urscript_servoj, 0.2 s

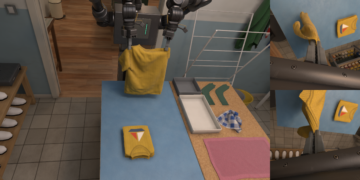R joints 143 14 -114 101 -65 37 62, 503 -99 1278, 21 7 -98, 88 43 22, 2. L joints 142 21 -111 104 -72 35 57, 502 147 1279, 21 -7 -98, 88 -42 22, 2. Torso joints 780. Base. Camera 1522 -244 1889, -71 16 -68, 11 99 11
servoj([2.5015, 0.2501, -1.9820, 1.7647, -1.1409, 0.6473, 1.0892]) # right
rq_move(249) # right
servoj([2.4743, 0.3734, -1.9325, 1.8126, -1.2511, 0.6116, 1.0019]) # left
rq_move(249) # left
set_torso([0.780])
set_base([0.000, 0.000, 0.0000])

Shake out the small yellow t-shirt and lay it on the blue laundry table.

servoj([2.4903, 0.2336, -2.0001, 1.7185, -1.1466, 0.7109, 1.0204]) # right
rq_move(248) # right
servoj([2.4758, 0.3541, -1.9689, 1.7714, -1.2418, 0.6775, 0.9359]) # left
rq_move(253) # left
